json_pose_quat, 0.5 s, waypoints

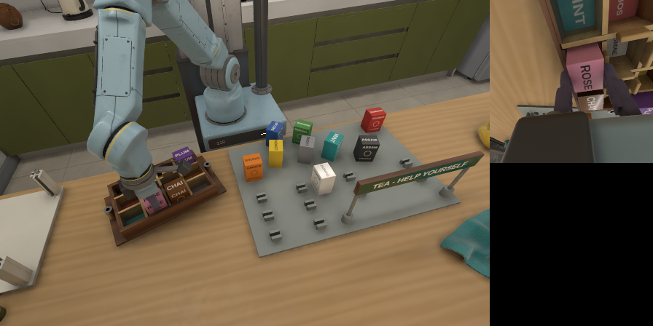R 513 -246 77, 0 0 -100, -96 -29 0, 37. Base. Camera 899 -95 555, -68 13 -72, 24 97 -6
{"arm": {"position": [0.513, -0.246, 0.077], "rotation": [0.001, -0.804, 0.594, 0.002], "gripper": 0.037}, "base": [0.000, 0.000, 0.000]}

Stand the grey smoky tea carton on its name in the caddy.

{"arm": {"position": [0.514, -0.246, 0.080], "rotation": [-0.003, -0.805, 0.594, 0.002], "gripper": 0.052}, "base": [0.000, -0.001, 0.000]}
